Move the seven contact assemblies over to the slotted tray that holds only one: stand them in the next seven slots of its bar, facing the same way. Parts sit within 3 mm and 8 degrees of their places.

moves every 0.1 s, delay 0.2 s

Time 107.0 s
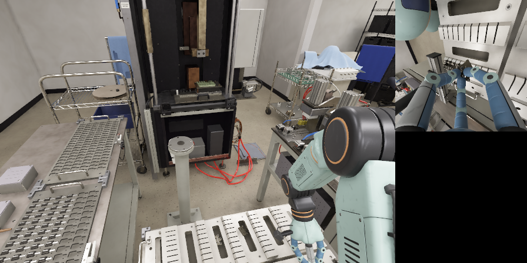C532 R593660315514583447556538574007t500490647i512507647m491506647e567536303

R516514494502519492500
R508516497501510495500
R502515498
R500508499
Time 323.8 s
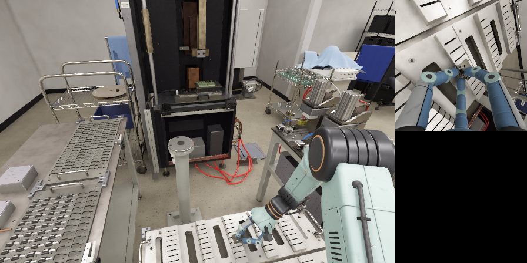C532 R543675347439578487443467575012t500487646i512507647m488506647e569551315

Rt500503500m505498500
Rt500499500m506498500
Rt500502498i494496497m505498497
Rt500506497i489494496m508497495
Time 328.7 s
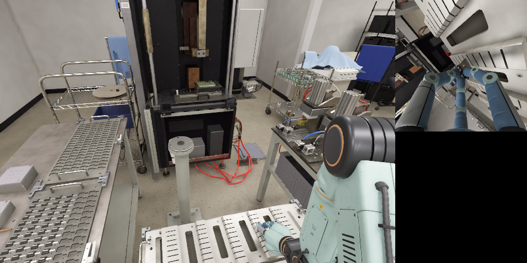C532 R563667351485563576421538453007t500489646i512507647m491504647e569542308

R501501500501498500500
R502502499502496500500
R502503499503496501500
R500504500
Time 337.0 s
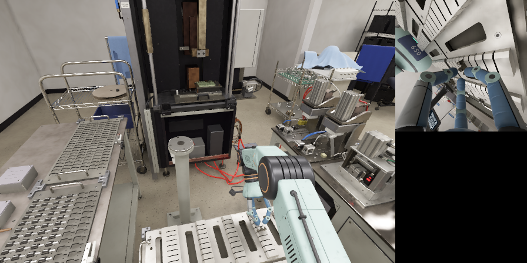C532 R562668358515570430577536553016t500484646i514508646m486508647e552579328

R501506491502500500500
R502507490
R502507492
R501506494
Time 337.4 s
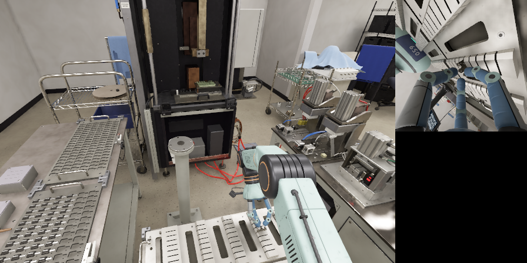C532 R562670356515571432577535554016t500484646i514508646m486508647e552576328

R501504496
hold
R500502498500500501500
hold
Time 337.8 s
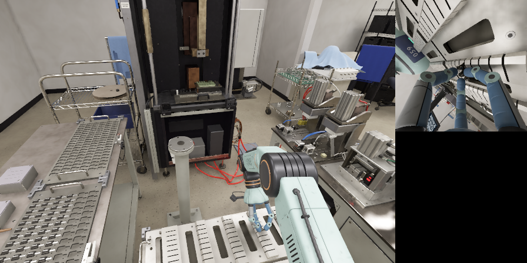C532 R563672354515572432577534554015t500484646i513507646m486508647e553575328

Rt500504500i502501501m504498500
hold
Rt500504500m504498500
Rt500504500m505498500
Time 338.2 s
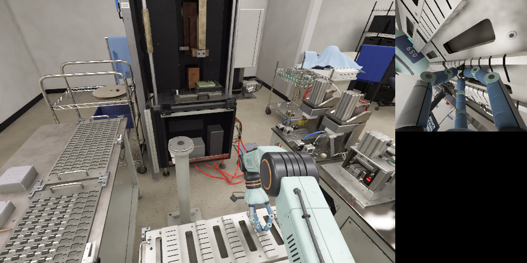C532 R563672354515572432577535554013t500486646i512507646m487507647e553575327

Rt500504500m501500500
Rt500501500m502500499
Rt500502498i497498498m506497496
Rt500504497i494496497m509495495
R500501500m508496496
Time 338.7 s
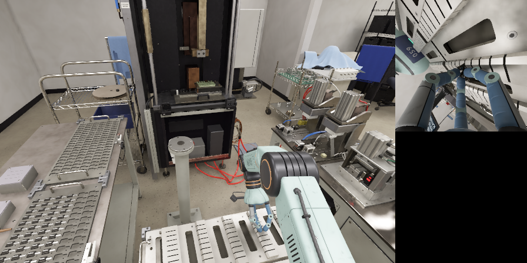C532 R563672354515572432577535554009t500489647i512507646m490506647e553575327

R500499500t500505498
R500497500t500504498i496498498m506497497
R500493500t500503499i497498499m504498498
R500490500
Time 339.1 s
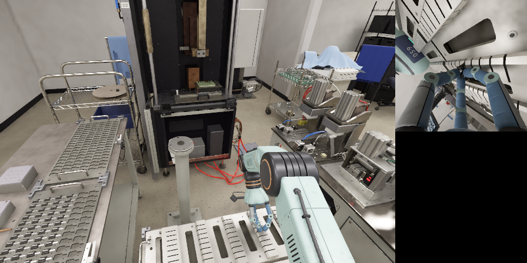C532 R563671354515572432577535554007t500489646i512507646m491505646e553575327

R500489500i496498498
R500491500
R500495500
hold
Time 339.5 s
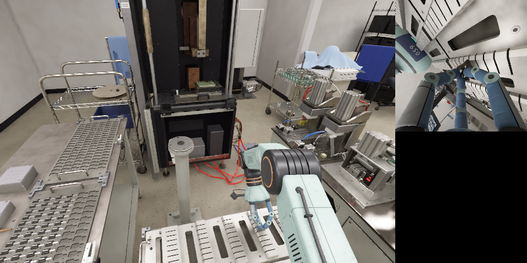C532 R563667354515572432577535554008t500489646i512507646m491505646e553572326

hold
hold
R505494495
R512488489501501500500
R523486479503501500500
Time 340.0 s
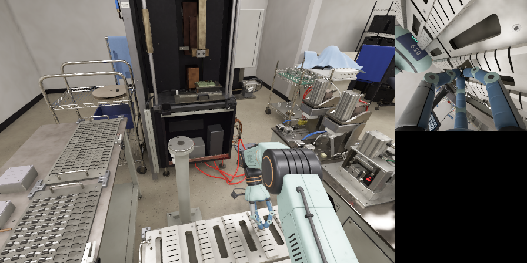C532 R563667353515572432577535554008t500489646i512507646m491505646e553570326

R532487469504501501500
R540489462505501501500
R546492458505502501500t500504498i495498498m505497498
R545496458505501501500t500505498i494497498
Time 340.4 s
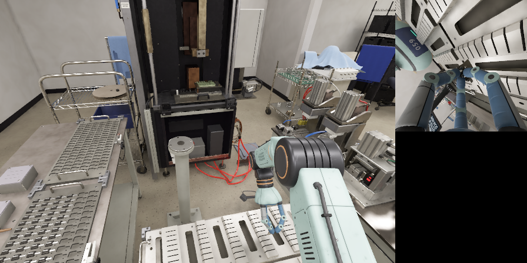C532 R577661340513576436577533554008t500489646i512507646m491505646e560554318

R541500461504500501500i494497497m506496497
R532507469503500501500
R522513479502500500500
R511516489501500500500
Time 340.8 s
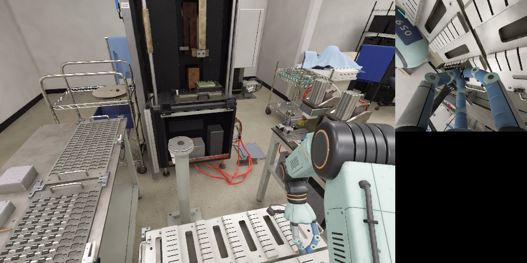C532 R594661324510580441578531555007t500490646i511507646m490505647e570545310

R504514496t500504498i495498498m506497497
R501509499t500503498i496498498m505498497
Rm505498498
hold
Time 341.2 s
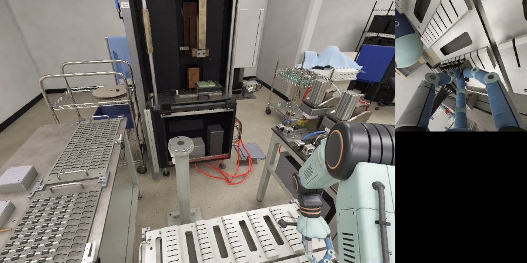C532 R598667321510580441578531555007t500490646i511507646m490505647e573547311

Rm504498498
hold
R499501500501498499500
R498503500502497499500
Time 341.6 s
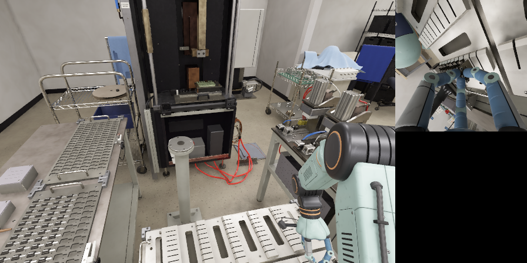C532 R598667321510581442578530555008t500489646i512507646m490505647e573547311

R498504500501498499500
R500503500
R500502500
R500501499
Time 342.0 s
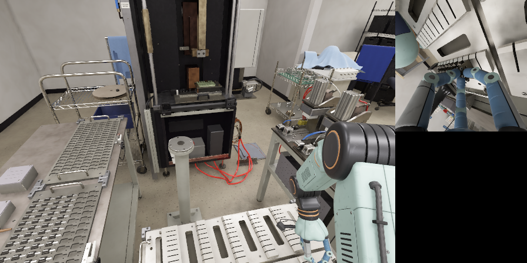C532 R597668321513581443576529558008t500489646i511507646m490505647e572547312

R500501499498500500500
R500501500496500499500
R500502503492500498500
R499502505488500498500
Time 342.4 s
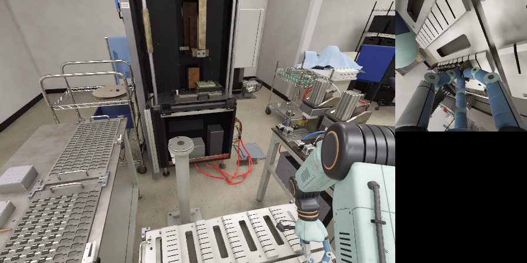C532 R597669321514579441577530557008t500489646i512507646m490505647e572548313

R499503505489500498500
R499505504493500498500
R499506502496500499500
R500505501
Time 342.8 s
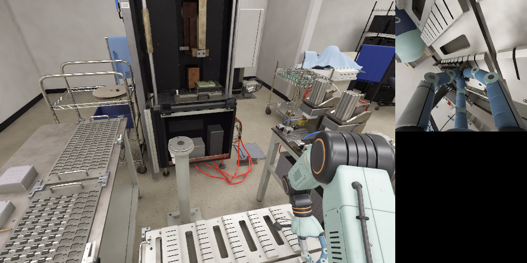C532 R597670323516570431577535553008t500489646i512507646m490505647e571557318

R500505500
R500504500501500500500
hold
hold
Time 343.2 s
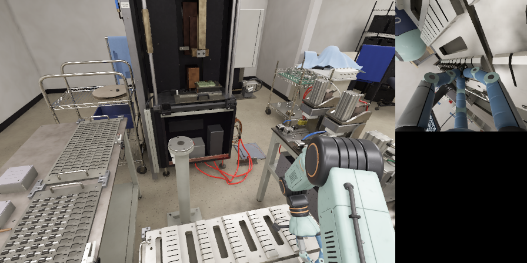C532 R597672323516569429578536552008t500489646i511507645m490505647e571559319

Rt500503499
Rt500501499i499499499m502499499
Rt500499500i501500500m499500500
Rt500498500i502501500m498501500
Rt500498500
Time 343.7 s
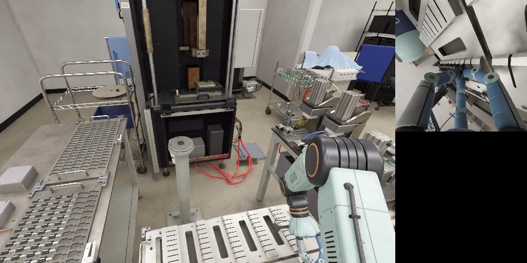C532 R597672323516569430578535552008t500489646i511507645m490505647e571559319

hold
hold
R500497502i503502501m500501500
R499493505t500499500i504503501m499502500
R498490507m499501500
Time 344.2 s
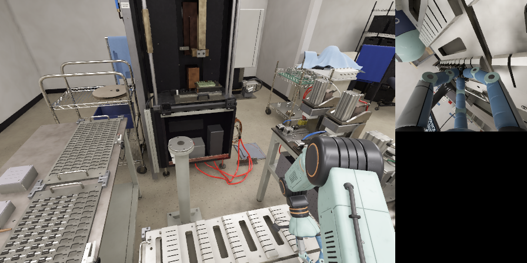C532 R597671323516569430578535552012t500486646i512507645m488506647e571559319

R498489507t500498500i500500501m498502500
R498483508
R498473510
R498465511t500499501
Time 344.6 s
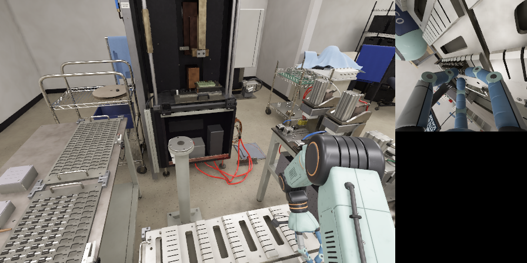C532 R596667326516569430578535552016t500485646i515509646m487508647e570556318

R498460510
R499461508
R499467505i501500500
R499475504
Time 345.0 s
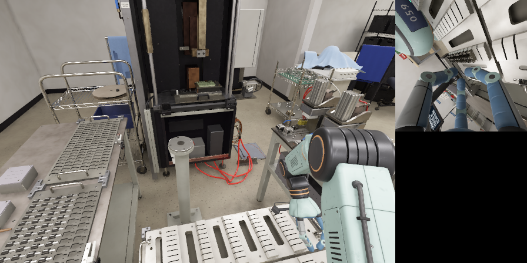C532 R595651330516570430578535552017t500484647i514508647m486508647e568548313

R500483503
R500491501
R500497500
R500499500
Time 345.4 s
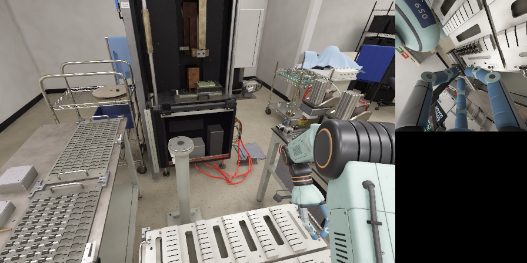C532 R595641332516569430578535552017t500484647i514508647m486508647e567544311

hold
hold
hold
hold
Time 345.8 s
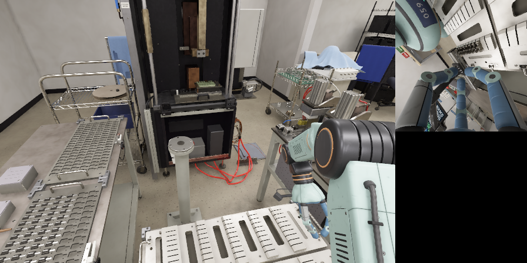C532 R595641332516569430578535552017t500484647i514508647m486508647e567544311

hold
hold
hold
hold
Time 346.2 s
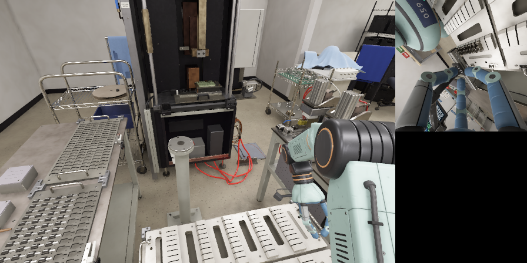C532 R595641332516569429578535552017t500484647i514508647m486508647e567544311

done
